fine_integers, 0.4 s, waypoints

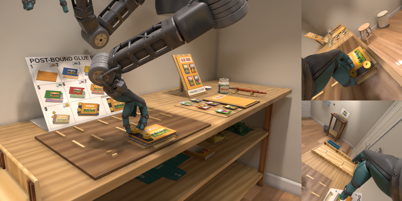R 506 -215 433, 0 0 -100, 100 0 0, 96, tips 15 -12 123, 21 106 124, 4 106 125, -13 107 122. L 381 52 56, 0 -1 -100, 100 -2 0, 34, tips 15 -23 124, 24 -72 126, 6 -71 125, -10 -42 61. Base. Camera 883 596 333, -71 -67 -24, -69 73 0
50645,-21466,43257,22212,22215,8,9600,1493,-1203,12306,2112,10564,12424,394,10632,12533,-1255,10668,12163,38110,5194,5647,22381,21912,-68,3370,1481,-2280,12402,2370,-7189,12560,583,-7111,12536,-1009,-4169,6116,0,0,0

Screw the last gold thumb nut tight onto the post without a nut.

50618,-21444,43201,22207,22218,-4,9600,1492,-1200,12307,2112,10562,12425,393,10631,12533,-1256,10666,12164,38011,5246,5674,10042,29719,-62,3394,1489,-2192,12409,2323,-7149,12554,581,-7127,12533,-1008,-4060,6576,-5,-2,0
